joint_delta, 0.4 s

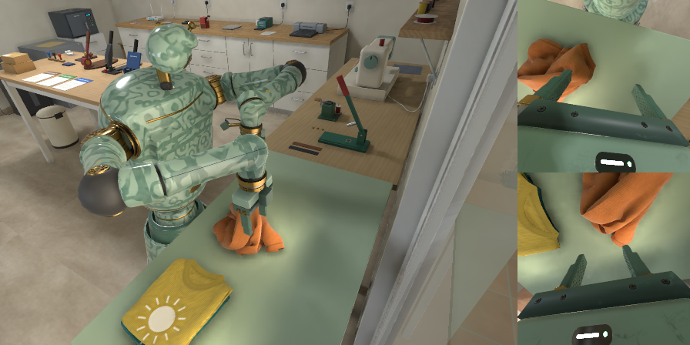R joints 121 37 -100 99 -111 106 -153, 537 -167 944, 1 1 -100, 0 100 1, 66. L joints 118 25 -91 120 136 -100 126, 388 41 937, -6 -7 -100, -1 100 -7, 110. Torso joints 205. Base. Camera 836 -614 1492, -43 68 -59, 86 51 -4

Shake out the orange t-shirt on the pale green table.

R501500501501500501500500 L536457471500493501532500 B500500500
